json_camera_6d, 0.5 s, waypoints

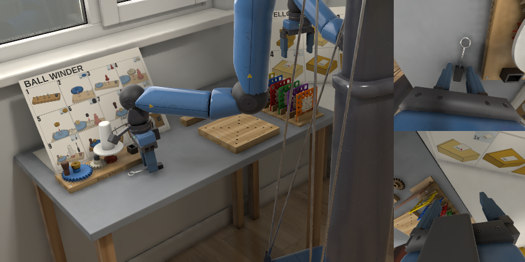R 370 -294 1862, 7 89 45, 94 -21 26, 94. L -138 99 1490, 17 86 49, -41 -39 82, 35. Base. Camera 776, -7 -89 -45
{"right": {"position": [0.370, -0.294, 1.862], "rotation": [-0.325, -0.410, 0.852, 0.943, -0.208, 0.260], "gripper": 0.094}, "left": {"position": [-0.138, 0.099, 1.490], "rotation": [-0.896, 0.340, -0.287, -0.412, -0.391, 0.823], "gripper": 0.035}, "base": [0.000, 0.000, 0.000]}

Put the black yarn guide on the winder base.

{"right": {"position": [0.370, -0.294, 1.862], "rotation": [-0.325, -0.410, 0.852, 0.943, -0.208, 0.260], "gripper": 0.094}, "left": {"position": [-0.138, 0.104, 1.493], "rotation": [-0.896, 0.338, -0.288, -0.413, -0.392, 0.823], "gripper": 0.000}, "base": [0.000, 0.000, 0.000]}
